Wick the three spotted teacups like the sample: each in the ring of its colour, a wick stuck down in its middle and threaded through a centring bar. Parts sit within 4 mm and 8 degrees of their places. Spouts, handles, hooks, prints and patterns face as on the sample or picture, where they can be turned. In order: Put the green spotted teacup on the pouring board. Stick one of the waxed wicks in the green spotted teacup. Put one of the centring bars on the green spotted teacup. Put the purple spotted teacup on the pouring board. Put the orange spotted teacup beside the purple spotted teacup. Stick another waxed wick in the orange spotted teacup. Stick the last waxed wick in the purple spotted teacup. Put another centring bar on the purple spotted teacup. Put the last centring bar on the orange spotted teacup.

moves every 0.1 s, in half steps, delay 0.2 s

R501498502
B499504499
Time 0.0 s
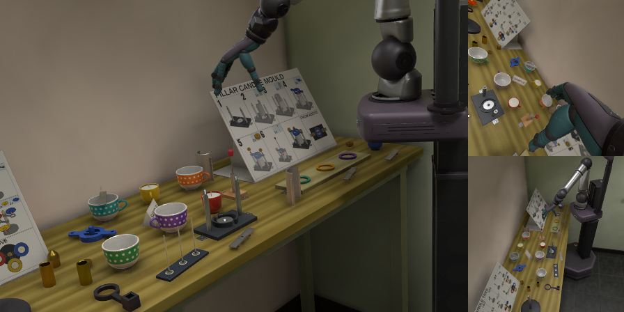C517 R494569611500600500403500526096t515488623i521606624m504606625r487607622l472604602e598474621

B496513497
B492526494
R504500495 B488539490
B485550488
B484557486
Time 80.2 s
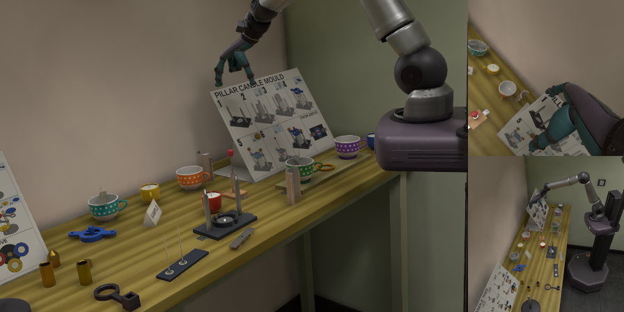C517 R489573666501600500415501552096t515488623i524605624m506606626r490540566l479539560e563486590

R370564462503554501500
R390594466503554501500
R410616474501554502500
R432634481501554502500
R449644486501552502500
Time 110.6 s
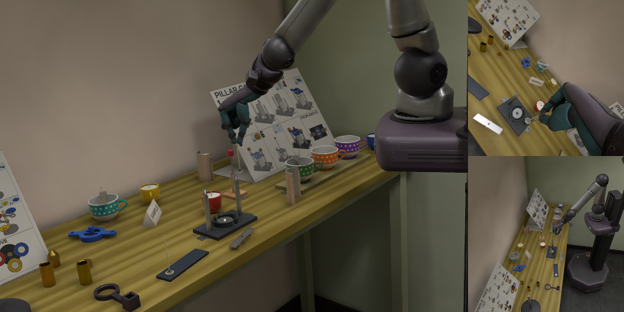C517 R492593580495600502409495541000t515537625i517552626m506544573r490540564l478539559e576478553

R589498614502510499500
R585498607502510499500e544492550
R581500605500510500500e538494545
R581498605500510500500e529496536
R585500611500510500500e519498524
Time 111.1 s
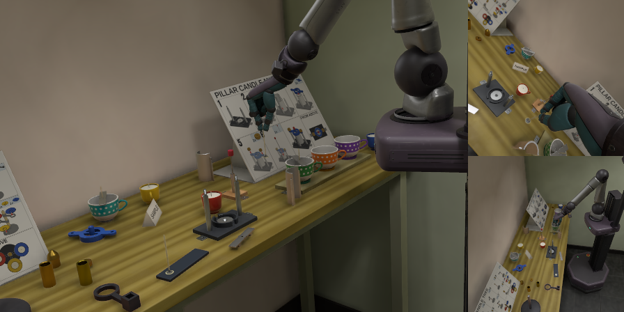C517 R509593603496600503412495547000t515537625i517552626m506544573r490540564l478539559e586475563

R591500617500510500500
R595500622500510500500
R597502625500510500500
R597504625500512500500
R598508627502512499500
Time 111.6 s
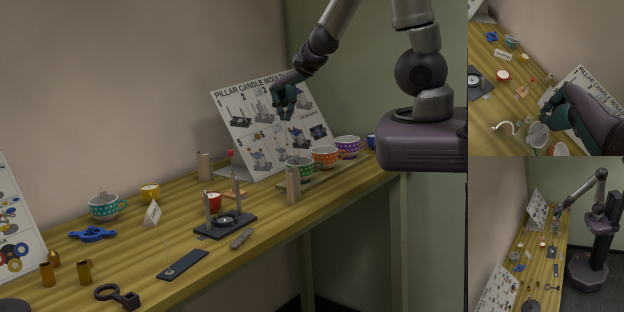C517 R526593625496600503415495553000t515537625i517552626m506544573r490540564l478539559e589475568

R597514625501512497500
R595520626502512499500
R595534622500510500500
R589552614500510500500
R574578595500510500500
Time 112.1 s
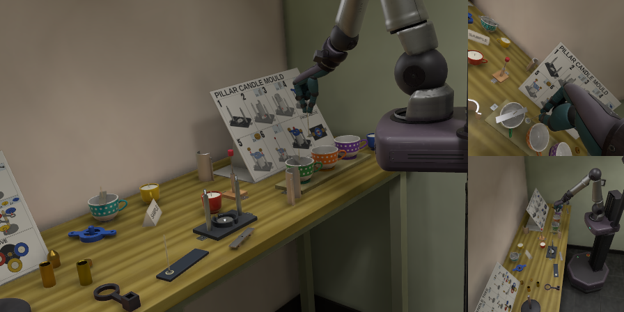C517 R544595649496600503419495559000t515537625i517552626m506544573r490540564l478539559e581477577

R554598569
R533602541
R518594519
R509574506
R504554499
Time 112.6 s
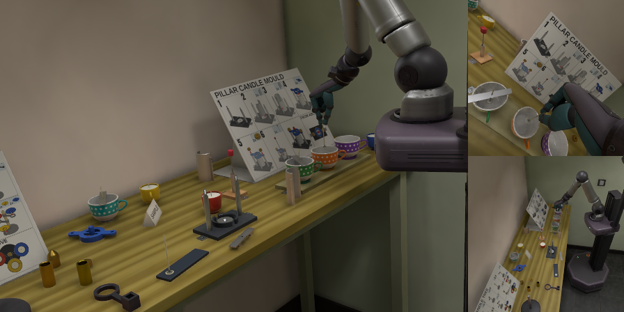C517 R556611664497600503422496563000t515537625i517552626m506544573r490540564l478539559e568487599

R502534499
R502522499
R502514499
R502508499
hold
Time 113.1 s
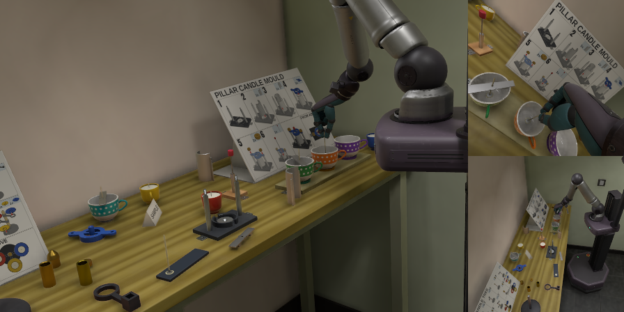C517 R557620665497600503422495563000t515537625i517552626m506544573r490540564l478539559e563495608

hold
R502500499
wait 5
R499500496
hold
hold
hold
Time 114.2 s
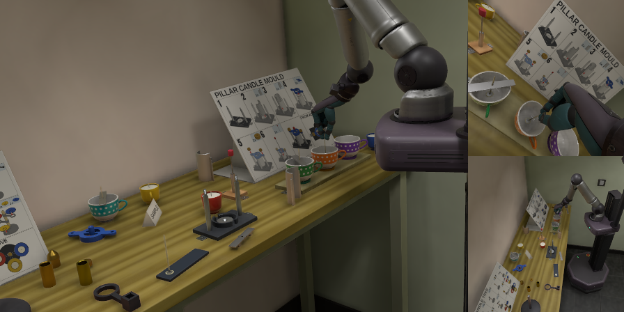C517 R557621665497600503422495563000t515537625i517552626m506544573r490540564l478539559e563496609

hold
R499504498
R496508498
R496512498
R499512498
R501512497
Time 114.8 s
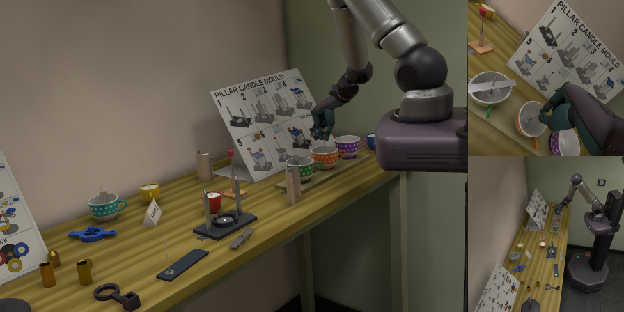C517 R556622664497600503423495563000t515537625i517552626m506544573r490540564l478539559e562496609

R502510499
R502508499
hold
hold
hold
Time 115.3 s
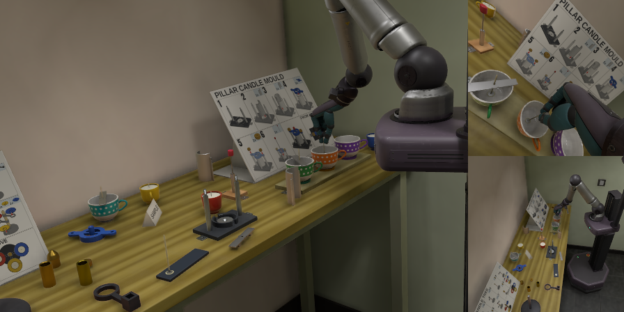C517 R556624664497600503422495563000t515537625i517552626m506544573r490540564l478539559e561498610

Rt501502499
Rt500501500i500501500
Rt500499500
Rt500497500i500504501
Rt500495500i499507501
Rt500490499i498517500m500500501r500500501
Rt500494500l500500501
